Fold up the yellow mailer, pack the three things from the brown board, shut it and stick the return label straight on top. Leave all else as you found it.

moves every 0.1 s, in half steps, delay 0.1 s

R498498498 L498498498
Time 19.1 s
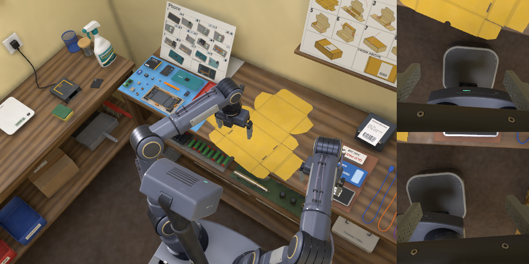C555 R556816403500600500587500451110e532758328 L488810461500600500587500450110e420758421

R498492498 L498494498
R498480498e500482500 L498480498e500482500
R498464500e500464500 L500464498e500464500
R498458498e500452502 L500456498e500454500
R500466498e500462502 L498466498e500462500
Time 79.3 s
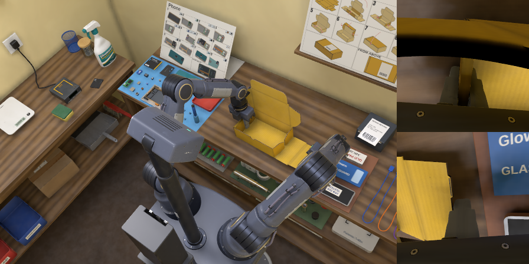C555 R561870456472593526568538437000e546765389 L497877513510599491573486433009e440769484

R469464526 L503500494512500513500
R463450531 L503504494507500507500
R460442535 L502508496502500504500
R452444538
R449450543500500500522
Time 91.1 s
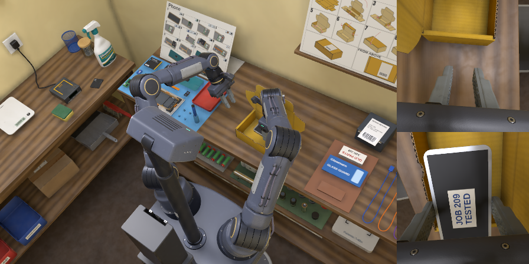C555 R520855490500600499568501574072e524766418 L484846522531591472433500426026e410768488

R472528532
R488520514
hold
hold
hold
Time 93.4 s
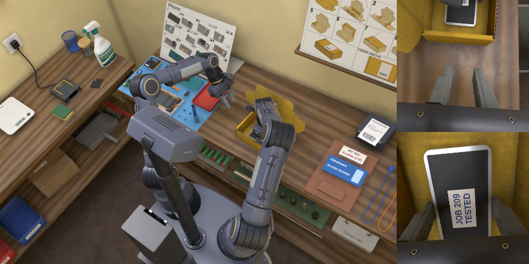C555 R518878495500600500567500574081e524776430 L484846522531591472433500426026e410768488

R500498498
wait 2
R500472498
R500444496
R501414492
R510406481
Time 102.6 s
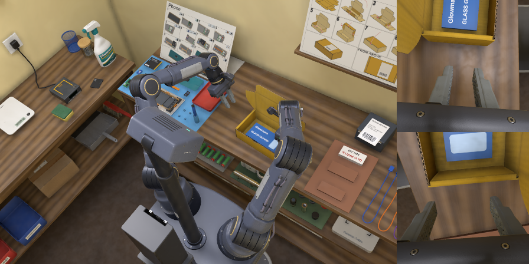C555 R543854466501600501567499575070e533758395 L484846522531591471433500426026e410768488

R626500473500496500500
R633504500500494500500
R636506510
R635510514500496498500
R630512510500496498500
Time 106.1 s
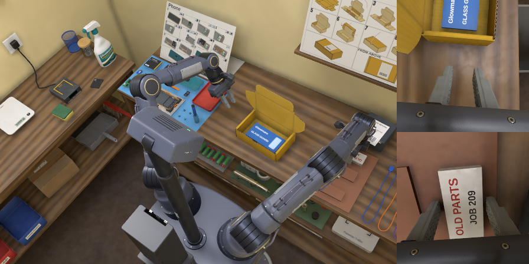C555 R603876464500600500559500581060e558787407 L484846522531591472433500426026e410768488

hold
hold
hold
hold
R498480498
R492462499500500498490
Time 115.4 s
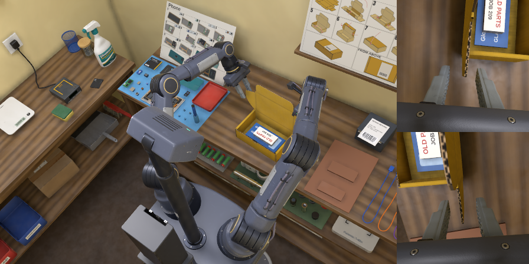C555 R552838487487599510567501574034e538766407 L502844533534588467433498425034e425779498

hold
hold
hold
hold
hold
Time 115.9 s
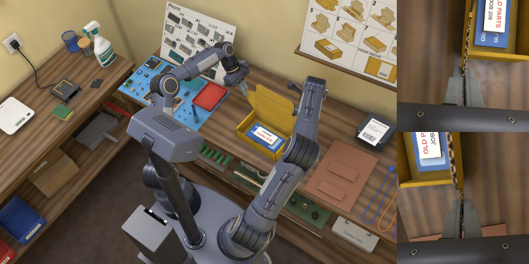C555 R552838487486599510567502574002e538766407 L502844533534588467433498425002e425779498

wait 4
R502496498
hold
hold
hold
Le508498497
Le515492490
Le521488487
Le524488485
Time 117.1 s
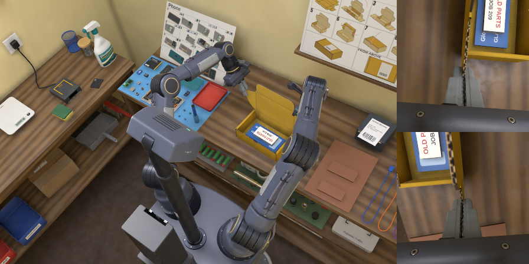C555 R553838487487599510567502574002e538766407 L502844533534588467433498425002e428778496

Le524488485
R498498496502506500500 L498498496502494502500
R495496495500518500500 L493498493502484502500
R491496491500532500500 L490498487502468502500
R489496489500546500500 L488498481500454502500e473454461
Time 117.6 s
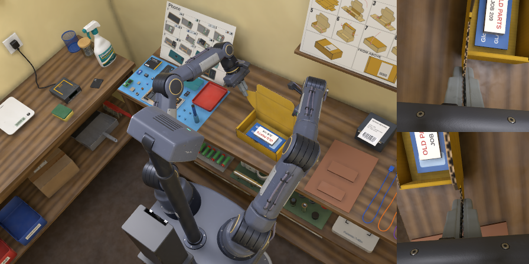C555 R552838487488599511573501568002e536764406 L501844532537588470439499420002e427772492

R484496488502558500500 L487498475502442502500e472446449
R480498488502568498500 L486498469502432500500e468442437
R476498489504574498500 L490500467504426498500
R475498491504576498500 L494500465504424498500
R475498493504578498500 L500500464502424498500
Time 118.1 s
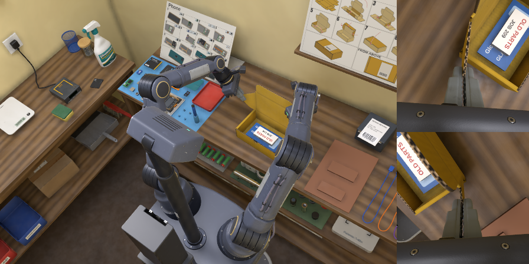C555 R548838484496598517597499526002e531759401 L499844526547588493485500401002e420760479

R475498497504578498500 L502500466502424498500
R474500499506576499500 L506502467502426496500
R476500501510572499500 L508504469503428494500
R476502499512566497500 L508506469507434489500
R477504497515554494500 L507508473508446487500
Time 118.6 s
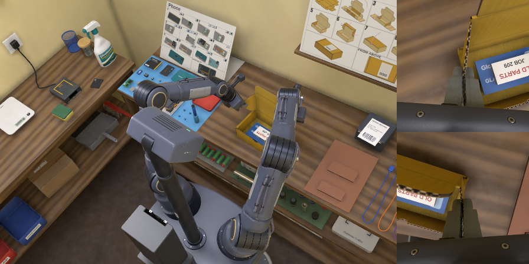C555 R542838484511597520591498459002e520754400 L499845518544586527550502413002e423751461

R477506491521542489500 L503510475512458482500
R478510485524526485500 L497514478518474480500
R477514481528514479500 L492518481523486475500
R477518477531506474500e434480472 L488524483529494472500
R477524477533502472500 L486526486531496472500e580522462
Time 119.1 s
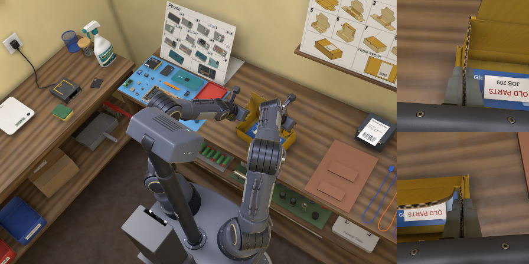C555 R537841482529590531574500432002e509750396 L500848512546572551575499433002e436749442

R479528476535500470500 L486528488533498472500
R479528478529500472500 L489524489531498476500
R484524482522500479500 L491520493524500481500
R488516487514500486500 L495512495517500488500
R495506493507502493500 L498506498507498495500
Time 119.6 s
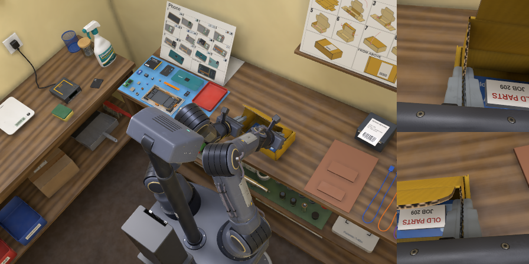C555 R532847477548570553574501432002e474752398 L497855509560544567575498434002e458757438

hold
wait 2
R500500498500500500514
hold
hold
R500500496
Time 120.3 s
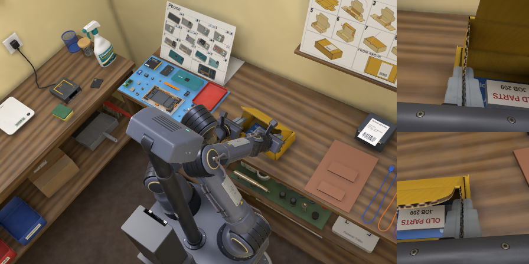C555 R532848476550567555573501432002e464756400 L497855509561540568575498434002e462760438

hold
hold
hold
hold
R498496498
hold
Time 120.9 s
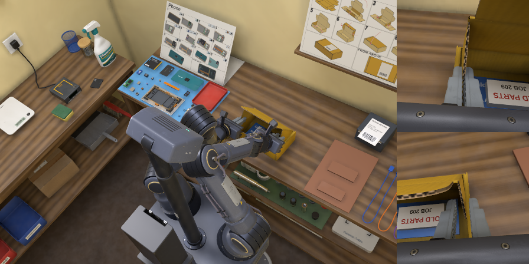C555 R532848476550567555573501432016e463756400 L496856509560541568575499434002e461760438

R495492493
R490484485
R487472477496494498500e548464444
R488462469492486499500e603446417
R498456468484476500500e653446401
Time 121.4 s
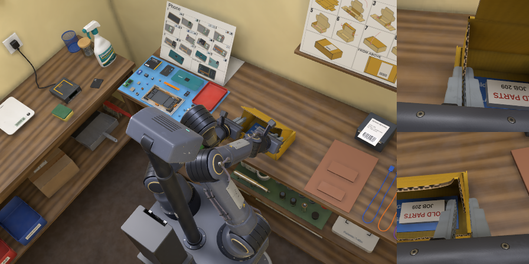C555 R529843472548568555576499435016e473750389 L496856509560541568575499434002e461760438

R509450471478466499500e679462396
R518448480474458499500
R518442500471454497500
R512440519471454497540
R498442536469452498540
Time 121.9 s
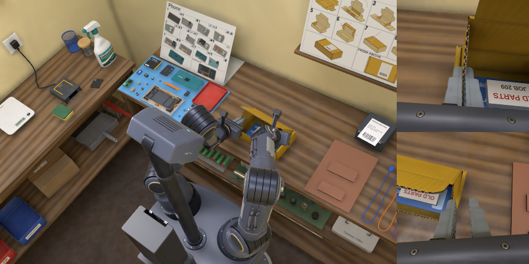C555 R533829470530580552594487467016e509746370 L497856509560541569575499434002e461760438

R490452548469450498540
R478464555469448498540
R469474558469448498536
R460484555469450498500
R456492552469450498500
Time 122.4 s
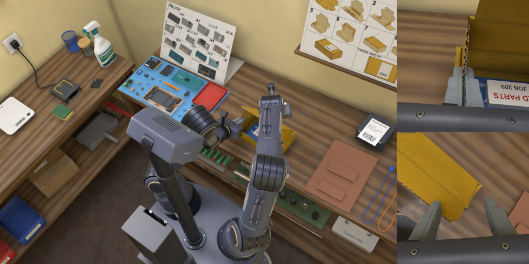C555 R527820483511592538597483514065e511748386 L497856509560541569575499434002e461760438

R452500550469450498500
R453506544469452498500
R460512537469450498500
R471516526469452498500
R482520514470452500500
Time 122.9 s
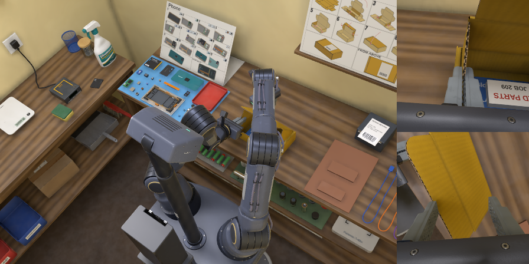C555 R517822494501599513581491558066e510755408 L497856509560541569575499434002e461760438

R491522507472456499500
R498526500484472500500
R498528496494488499500
R495530491
R490536487
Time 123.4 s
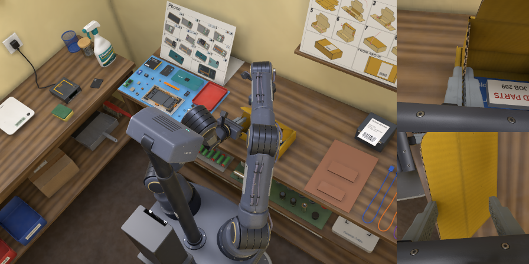C555 R515828494499600499566501575067e511760417 L497856509560541569576499434002e462760438

R492540487
R495544489
R497544494
R500540498
R504538503
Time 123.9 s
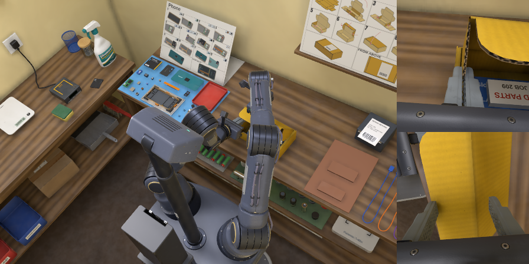C555 R513837492499600499566501575067e511760416 L497856509560540569576500435002e462760438

R507534505
R511532509
R514528512
R516524514
R514518514504502498481
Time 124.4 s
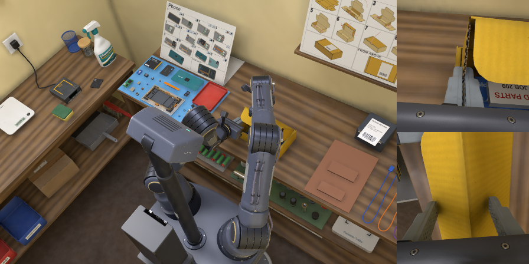C555 R516845494500600499566501575067e512763420 L497856509560541569576500435002e462760437

R509512509 L500498496500502498500
R504508503
R500504498
R495502495500502500500
R495502493
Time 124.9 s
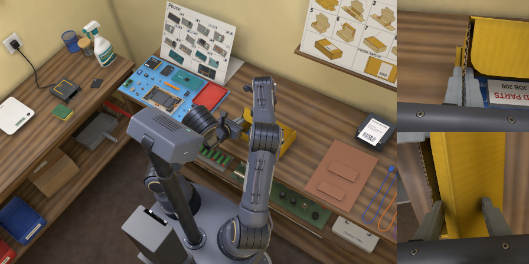C555 R517846496501600500567499575049e512763421 L497856509560540569575499434002e462760438

hold
hold
L500498500500500500513
hold
hold
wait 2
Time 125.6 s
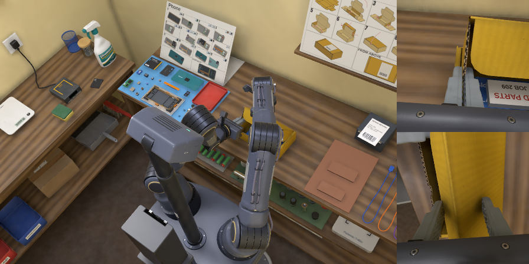C555 R517846495501600500567499574049e512763421 L497856509561540568575499434008e462760438

L498498498
hold
L498500496
L495500495
L484504482
L470510465
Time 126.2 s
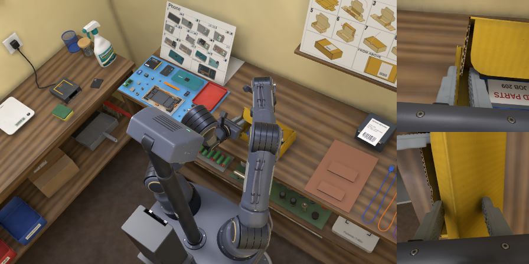C555 R517847495501600500567499574049e512763421 L496856509561540568575499434015e462760438

R498506496504500498500 L460508473
R497510494509500493500 L460498505e493498523
R495516491516502486500 L457488542
R493522489520502479500 L453482562
R490528487525500477500 L457478576
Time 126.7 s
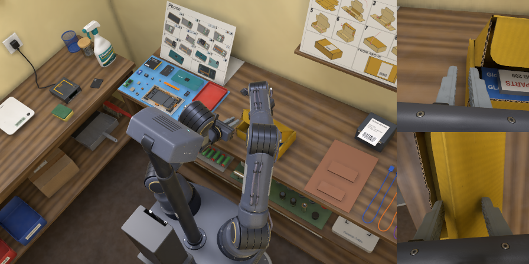C555 R516849494510599510566486573048e509759416 L485855512561540568575499434015e457758445

R490530487527500475500 L468476586
R490530487529500474500 L488476584e465494541
R493528489527500477529 L509476573e483498522
R493524491522500481500 L523478554
R495520491513500488500 L525482537
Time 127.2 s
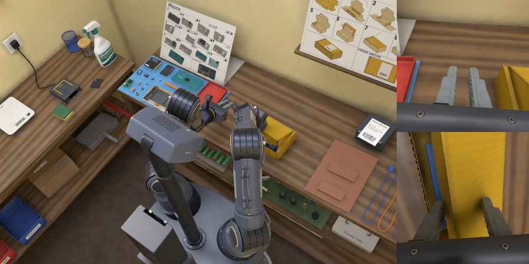C555 R514856492529590533560456567049e495755411 L483850531561540568575499434015e449756455

R495516491498500502500 L519490522
R493510489480500517500
R493506489469502528500
R488504483466500532500
R483508480464500533500
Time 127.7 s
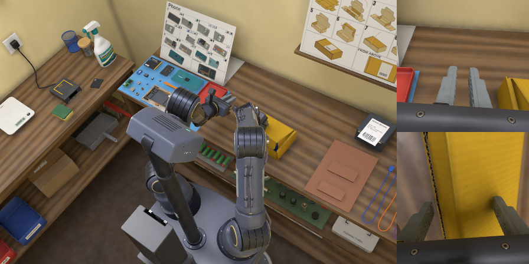C555 R512859490517597519565475572078e504757414 L486849534561541568575499434015e449756456

R483510480464500533500
R488514485473500525500
R493520491
R495522493495500505500
R497520494
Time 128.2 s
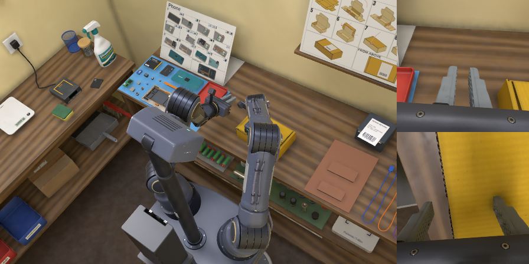C555 R510862487501600501567499574078e511762419 L486849534561541568575499434015e449756456

R498514496
R498510496 L500498498
hold
hold
R503486496498500502460e498498498
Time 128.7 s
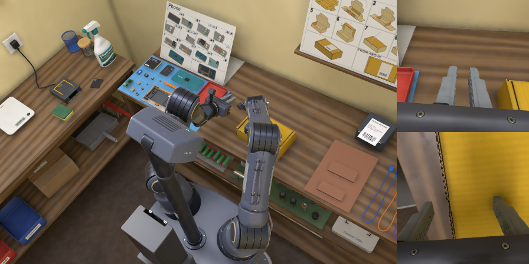C555 R510863487501600501567498574078e511763420 L486848534561540568575499434015e449756456

R513464494498500502460 L502496498498498500519
R537444491498496500460 L509488495489494509500
R565440484498490500500 L521478489480490519500
R594448476500488500500 L534470482474488521500
R617454470500488500461 L541466477470488522500
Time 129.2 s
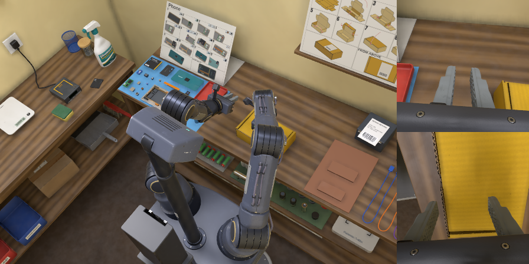C555 R522852485500600500563500578051e517760413 L490845533552554566579499439033e443752448

R625460467500488500500 L549468472470490522500
R629462466500490500500 L554470467471492524500
R629466466500492500500 L557480459471494524500
R629470464503496496500 L557488455470494522500
R624480461522498483500 L555496455470496520500
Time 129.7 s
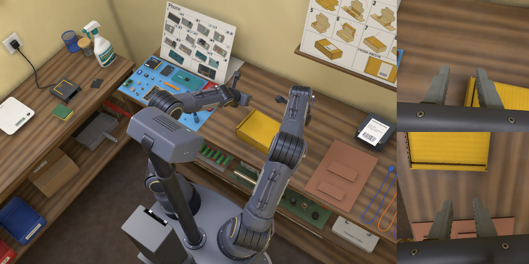C555 R554843476500600501556499583026e529760405 L504839524535578552583500444034e436749448

R627486454545500468500 L559498453468500520500
R623494451556502461500 L554500451468504520500
R623498451559504459500 L554502451470506520500
R621502453559506457500 L553502455470506522500
R615502454559508457500 L548502460470508522500
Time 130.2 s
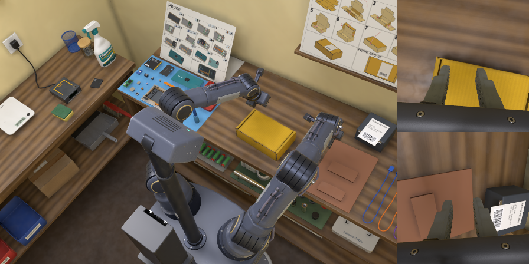C555 R587842464531585543549447569026e532754381 L519839512520594529582500442034e447755454

R598500462557510457500 L540502467470510522500
R586500465559512455500e527514491 L533502474470512522500
R562500476557512455500e536522518 L524502481472514521500
R544500479551514457500 L514500486474514521500
R521498487535510470500 L505500491484508514500
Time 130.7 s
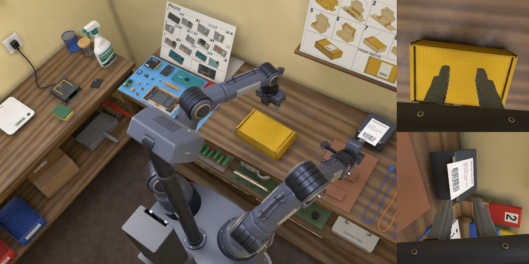C555 R607842457561539569526408529026e539758380 L527840506503600503575500434034e460766463

R505496495 L500500496493504505500
hold
hold
hold
hold
R496500502 L496500502
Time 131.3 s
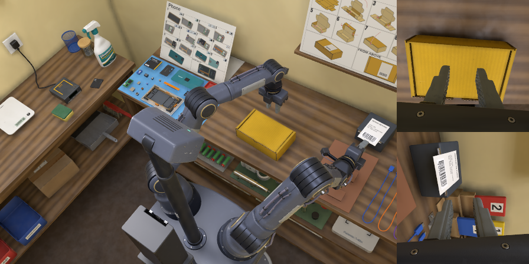C555 R608842456565531570521405523026e541759382 L527840506500600500574500433034e461768464

R494500503
hold
L496498500
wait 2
R504520516502500498500
R510544535
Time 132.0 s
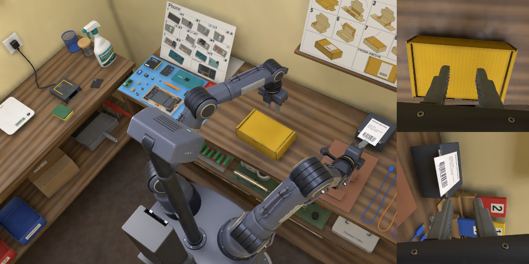C555 R608842456565531570521405523026e541759382 L527840506500600500574500433034e461768464

R521564554502500498500
R526568561504500498500
R532556561504500498500
R534534550504500498500
R529514537
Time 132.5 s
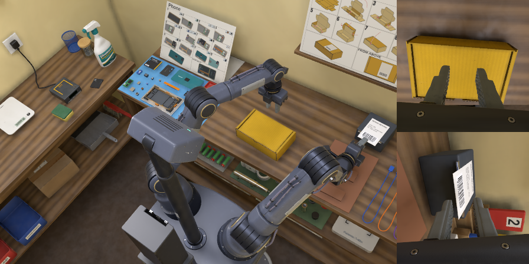C555 R614857469565528571519404520026e550772399 L527840506500600500574500433034e461768464

R519506524502500498500
R509498511502500498500
R502498504
hold
R496498500500500498474
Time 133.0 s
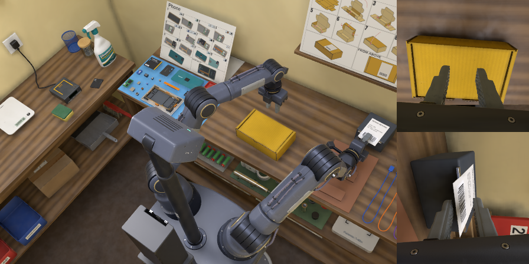C555 R619859475565526571518403519026e553777403 L527840506500600500574500433034e461768464

hold
hold
hold
hold
hold
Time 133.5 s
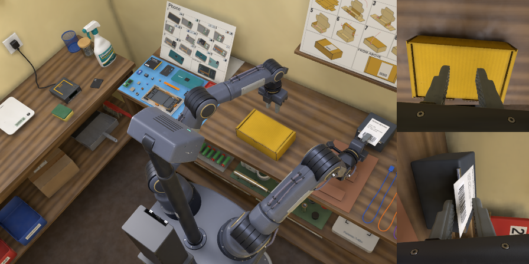C555 R618859475565525571517403519009e553777403 L527840506500600500574500433034e461768464

hold
hold
hold
R498502498
hold
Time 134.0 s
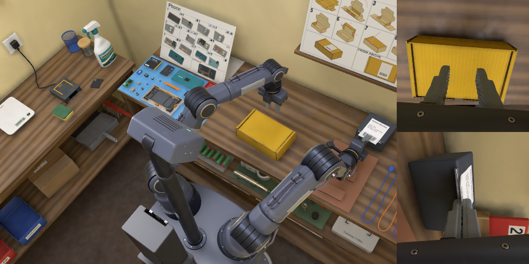C555 R619859475566524571516403518000e553777403 L527840506500600500574500433034e461768464

hold
R496488497
R491472493
R478448487
R462434483
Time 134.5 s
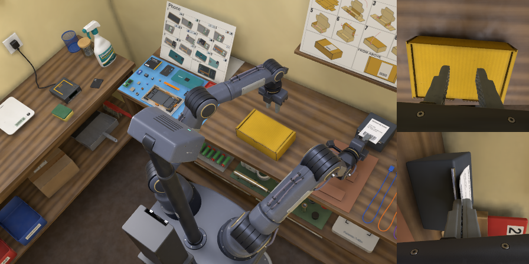C555 R618856475565525571517403519000e552775402 L527840506500600500574500433034e461768464

R429438480
R393454483
R368474492
R359488501500500500500e452468502
R352498508
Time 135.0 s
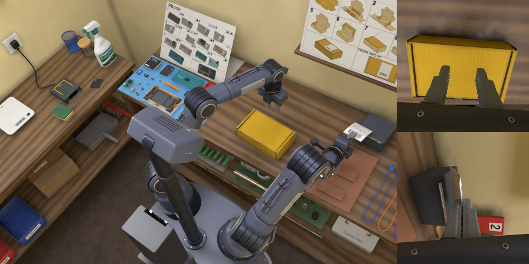C555 R594844471565525571517403519000e537760395 L527840506500600500574500433034e461768464

R352500510
R348502512
R352502512
R351504514
R355504518
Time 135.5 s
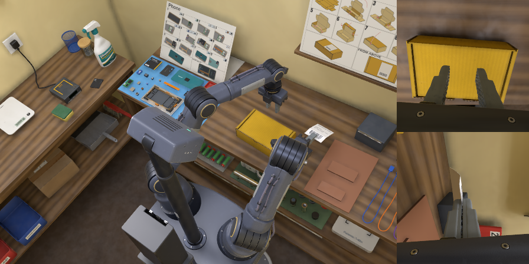C555 R561844473565526571517403519000e526757401 L527840506500600500574500433034e461768464

R357506530500498500500e433510561
R368508540e433516561
R391510546e438520556
R411510545e445520547
R432508537e460518537
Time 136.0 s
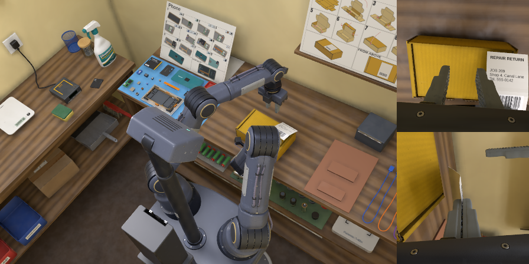C555 R527846481565526572517403519000e509759416 L527840506500600500574500433034e461768464

R451506528
R474502515
hold
hold
hold
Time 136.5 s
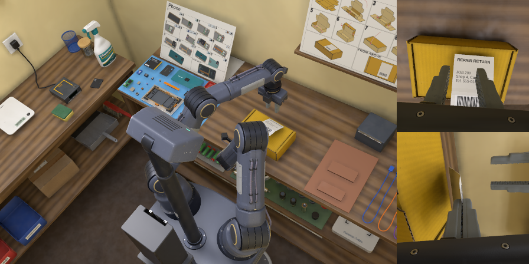C555 R516847487565526572517403519000e502762421 L527840506500600500574500433034e461768464

hold
hold
R502498496
hold
hold
hold
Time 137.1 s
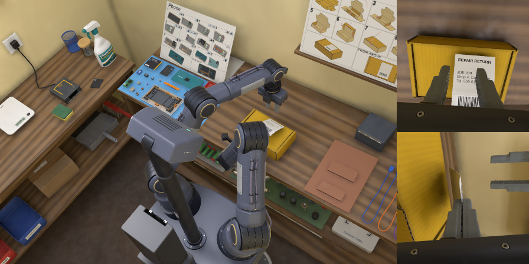C555 R517847487565526572517403519000e502762421 L527840506500600500574500433034e461768464

R500514502500498500500 L501518490498498502500
R500528502 L502538482495498505500
R500538500498498502500 L505560473493500507500
R496534497495500505500 L505568473493500507500
R493532493493500507500 L503566475493500507500
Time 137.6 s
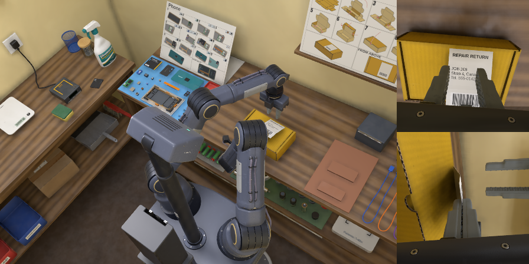C555 R517854487564528572518404521000e502765426 L528851502496600496574500433034e465771465

R493528491493500507500 L500556482493500507500
R493522491493500507500 L499542490493500507500
R495514493493500505500 L500530496493500505500
R498506496 L500522498
R500502498498500502514 L500518498
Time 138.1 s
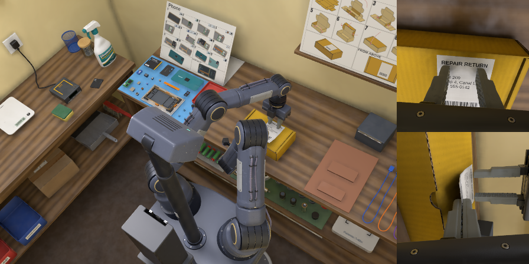C555 R516859486562535570523406527000e502766427 L528861500491599490575500433034e470777468

R500498498 L500512498500500500500
R500498498500500500500
hold
hold
hold
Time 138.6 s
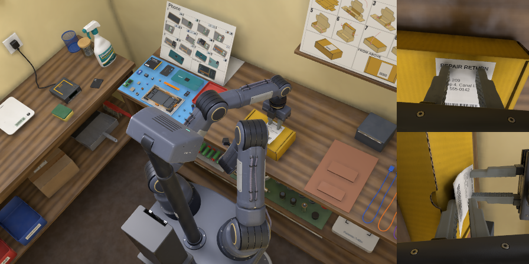C555 R516859486562535570523406527014e502766427 L528862500491599490575500433034e470778468

R498498498
R498496498
R498494498
R500492498
R495492495
R484492482
